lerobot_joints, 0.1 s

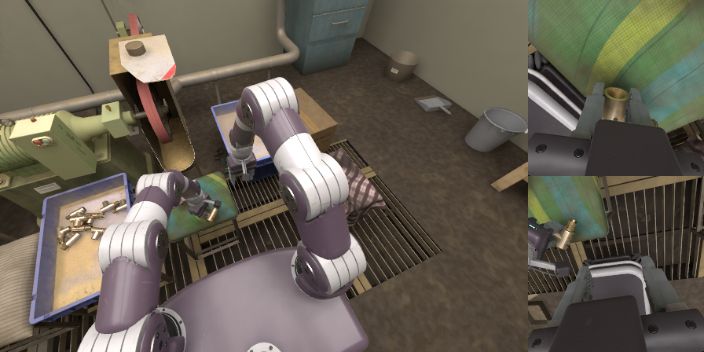R joints -6 38 19 94 9 27 -2, 478 -128 677, 3 8 -100, 0 -100 -8, 62. L joints -16 78 19 57 4 24 57, 502 59 458, 1 -4 -100, 71 -70 3, 29. Torso joints 514. Camera 10 -28 1378, 52 -22 -83, -38 -92 0
{"right_j1.pos": -6.1, "right_j2.pos": 37.8, "right_j3.pos": 19.0, "right_j4.pos": 94.1, "right_j5.pos": 9.4, "right_j6.pos": 27.1, "right_j7.pos": -2.2, "right_grip.pos": 66, "left_j1.pos": -15.5, "left_j2.pos": 78.4, "left_j3.pos": 19.2, "left_j4.pos": 57.3, "left_j5.pos": 4.5, "left_j6.pos": 24.0, "left_j7.pos": 57.0, "left_grip.pos": 31, "t1.pos": 513.7}

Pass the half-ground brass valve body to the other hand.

{"right_j1.pos": -5.2, "right_j2.pos": 34.1, "right_j3.pos": 24.3, "right_j4.pos": 95.5, "right_j5.pos": 31.8, "right_j6.pos": 23.1, "right_j7.pos": -23.9, "right_grip.pos": 64, "left_j1.pos": -12.7, "left_j2.pos": 70.0, "left_j3.pos": 24.3, "left_j4.pos": 62.2, "left_j5.pos": 22.6, "left_j6.pos": 21.3, "left_j7.pos": 37.3, "left_grip.pos": 0, "t1.pos": 513.8}
